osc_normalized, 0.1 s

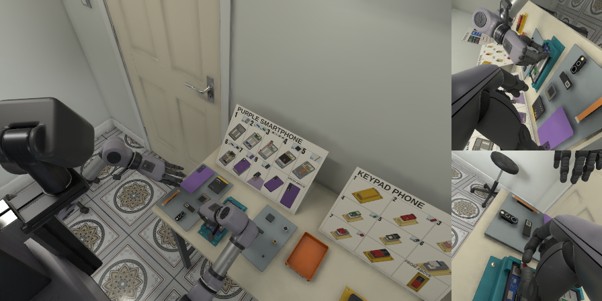R 462 -25 40, 0 6 -100, 18 98 6, 0, tips 15 36 108, 22 55 110, 5 45 65, -12 41 58, -27 39 52. L 469 189 143, 57 -1 -82, -10 99 -8, 96, tips 15 12 123, 26 -105 124, 5 -106 125, -16 -106 122, -40 -102 103. Base. Camera 142 -369 1021, 50 41 -76, 64 -77 1

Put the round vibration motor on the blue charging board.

[0.001, 0.001, -0.018, 0.011, -0.010, 0.014, 1.00, 0.000, 0.000, 0.000, 0.000, 0.000, 0.000, 0.000, 0.000, 0.000, 0.000, 0.000, 0.000, 0.000, 0.000, 0.000, 0.000, 0.000, 0.000, 0.000, 0.000, 0.000, -1.00, 0.000, 0.000, 0.000, 0.000, 0.000, 0.000, 0.000, 0.000, 0.000, 0.000, 0.000, 0.000, 0.000, 0.000, 0.000, 0.000, 0.000, 0.000]
